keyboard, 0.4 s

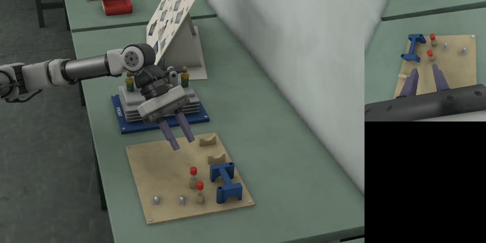R -6 748 1057, 46 74 -49, -82 13 -56, 32. Base. Camera 1695, 0 55 84, 100 1 0

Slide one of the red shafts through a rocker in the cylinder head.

> d13 f8 s36 k15 e1 l2
